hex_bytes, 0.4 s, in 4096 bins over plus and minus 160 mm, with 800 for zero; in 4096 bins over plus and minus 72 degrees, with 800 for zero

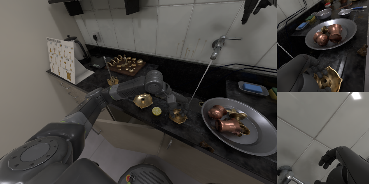R 428 88 466, 40 86 31, 69 -50 52, 34, tips 15 23 124, 24 71 125, 6 72 125, -10 40 66, -22 39 59. L 160 419 236, 7 96 -27, -97 0 -25, 29, tips 15 -25 124, 24 -69 126, 6 -69 125, -10 -40 66, -21 -39 60. Base. Head 30 38. Camera 446, -6 72 69, 100 8 0

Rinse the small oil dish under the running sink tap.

800800800800800800A448008008008008008008008008008008008008008008007FE7FF814800800800BCD7FE7DB80080183380080181B7FE800800800800800800800800800800800
